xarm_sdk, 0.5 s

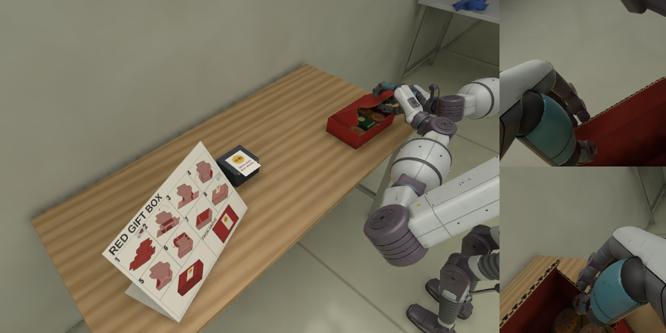R 638 -111 894, 80 36 -48, 39 -92 -2, 0, tips 23 51 151, 30 73 154, 6 70 154. L 603 45 987, 84 -13 -53, -52 8 -85, 28, tips 22 -34 153, 30 -81 154, 6 -83 154. Base. Camera 144 1055 1697, 54 -43 -72, -65 -76 -4
right.set_servo_cartesian([638.4, -110.8, 894.3, -177.5, -61.5, 21.1])
right.set_gripper_position(0)
right.move_thumb(22.9, 51.4, 151.0)
right.move_index(30.1, 73.1, 154.2)
right.move_middle(5.6, 70.4, 154.1)
left.set_servo_cartesian([603.3, 44.9, 986.8, -122.0, -0.1, -98.6])
left.set_gripper_position(200)
left.move_thumb(21.8, -33.6, 152.7)
left.move_index(29.7, -81.3, 154.4)
left.move_middle(5.8, -82.6, 154.1)
base.move(0.0, 0.0, 0.0)

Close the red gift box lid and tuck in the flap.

right.set_servo_cartesian([638.7, -110.2, 893.7, -177.3, -61.3, 21.2])
right.move_thumb(26.0, 70.2, 143.0)
right.move_index(29.5, 61.0, 150.0)
right.move_middle(5.6, 66.4, 153.1)
left.set_servo_cartesian([603.1, 45.1, 986.9, -122.0, -0.1, -98.6])
left.set_gripper_position(148)
left.move_thumb(21.3, -36.5, 152.7)
left.move_index(29.6, -77.2, 154.4)
left.move_middle(5.8, -79.0, 154.1)
base.move(-0.1, 0.0, 0.0)
